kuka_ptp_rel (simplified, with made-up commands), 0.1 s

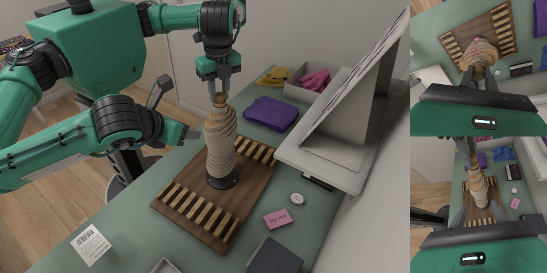R joints 78 50 -62 95 118 -75 -46, 620 -170 393, 1 74 -67, 100 0 0, 59. L joints 97 13 -78 80 95 -104 -144, 616 -8 396, 0 -1 -100, 54 84 -1, 28. Torso joints 702. Base. Camera 931 -480 776, -46 57 -69, 82 57 -7

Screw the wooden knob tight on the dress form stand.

L: GRIP(38.1)
